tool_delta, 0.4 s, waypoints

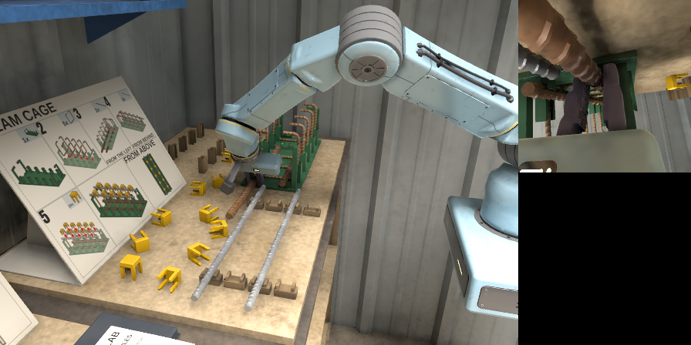R -15 427 966, 14 86 49, -96 0 28, 15. Base. Camera 468, 0 39 92, 100 0 0

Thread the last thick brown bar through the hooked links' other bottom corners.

R499500500499500499515 B500500500
